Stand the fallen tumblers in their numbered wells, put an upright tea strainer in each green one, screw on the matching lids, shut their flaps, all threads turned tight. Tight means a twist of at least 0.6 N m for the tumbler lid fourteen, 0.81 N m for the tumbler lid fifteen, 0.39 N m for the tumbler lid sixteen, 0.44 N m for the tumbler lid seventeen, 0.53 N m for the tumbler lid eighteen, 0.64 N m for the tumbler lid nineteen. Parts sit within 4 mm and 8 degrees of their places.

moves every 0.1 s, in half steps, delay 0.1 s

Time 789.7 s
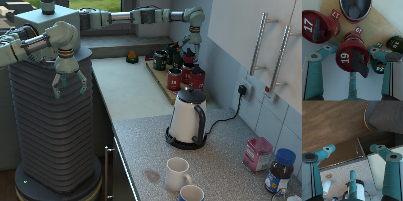C531 R429677557500600500554500584096t500443647i548528647m452528647e364640538 L570698708500600500401500515078t500548646i542476646m460478646e505651734

hold
hold
hold
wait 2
L494498499
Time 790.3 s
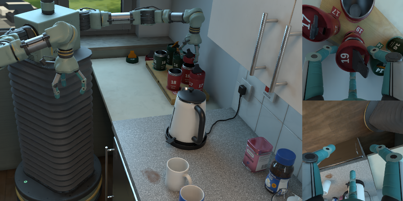C531 R429677557500600500554500584096t500443647i548528647m452528647e364640538 L570699708500600500401500515078t500548646i542476646m460478646e505652734

L494496497
hold
hold
hold
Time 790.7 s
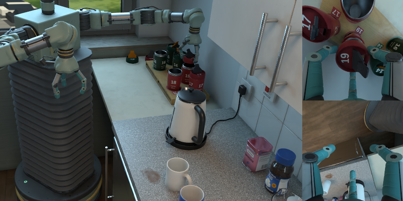C531 R429677557500600500554500584096t500443647i548528647m452528647e364640538 L569699708500600500401500515078t500548646i542476646m460478646e505652734

L494506499
L494516499
L492528499
L494532499
L494532499i461520485
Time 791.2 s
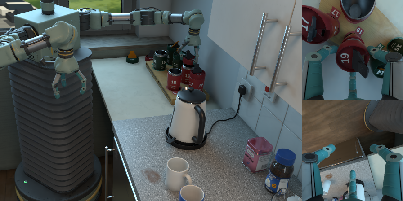C531 R429677557500600500554500584096t500443647i548528647m452528647e364640538 L569702707500600500401500515078t500548646i542476646m460478646e504655735

L496528500
L496524500
L496524502500502500500
L498530502500510500500
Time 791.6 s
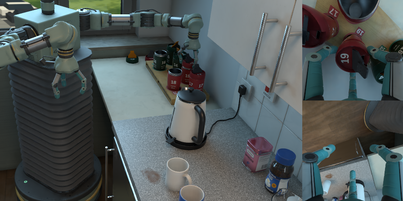C531 R428677557500600500554500584096t500443647i548528647m452528647e364640538 L569706707500600500401500515078t500547646i541475646m460477646e505657735

L500538502498524500500i462523486
L502538500498554500500
L504536502498584500500
L504534502498610500500
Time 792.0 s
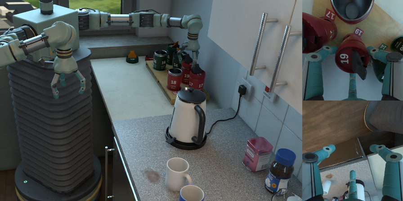C531 R428677557500600500554500584096t500443647i548528647m452528647e365640538 L568707707500600501406499534078t500546645i540474647m459477645e505656734

L506534503496626500500
L504532502496632502500
L502532502494634501500
L502530500494634503500
